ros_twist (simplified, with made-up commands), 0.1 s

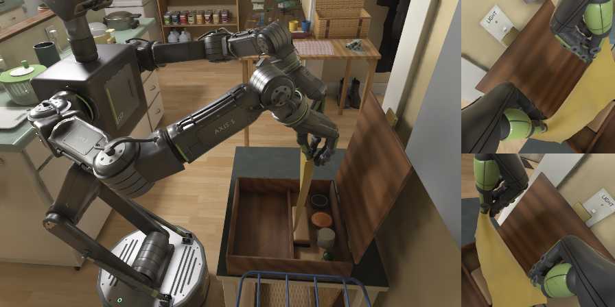R 646 -200 323, 2 2 -100, 88 48 3, 0, tips 13 44 124, 21 49 125, 4 54 125, -13 47 122, -28 49 109. L 637 -50 322, 0 0 -100, -94 33 0, 0, tips 14 -41 126, 21 -51 126, 4 -51 127, -13 -47 121, -27 -49 109. Base. Camera 589 -779 761, -17 78 -60, 98 18 -5

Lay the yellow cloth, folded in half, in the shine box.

right_twist: {linear: {x: -0.042, y: -0.095, z: -0.150}, angular: {x: 0.00, y: 0.00, z: 0.00}}
right_gripper: {position: 0.000}
right_thumb: {thumb_x: 0.000, thumb_y: 0.000, thumb_z: 0.000}
right_index: {index_x: 0.000, index_y: 0.000, index_z: 0.000}
right_middle: {middle_x: 0.000, middle_y: 0.000, middle_z: 0.000}
right_ring: {ring_x: 0.000, ring_y: 0.000, ring_z: 0.000}
right_little: {little_x: 0.000, little_y: 0.000, little_z: 0.000}
left_twist: {linear: {x: -0.039, y: -0.093, z: -0.155}, angular: {x: 0.00, y: 0.00, z: 0.00}}
left_gripper: {position: 0.000}
left_thumb: {thumb_x: 0.000, thumb_y: 0.000, thumb_z: 0.000}
left_index: {index_x: 0.000, index_y: 0.000, index_z: 0.000}
left_middle: {middle_x: 0.000, middle_y: 0.000, middle_z: 0.000}
left_ring: {ring_x: 0.000, ring_y: 0.000, ring_z: 0.000}
left_little: {little_x: 0.000, little_y: 0.000, little_z: 0.000}
cmd_vel: {linear: {x: 0.000, y: 0.000}, angular: {z: 0.00}}
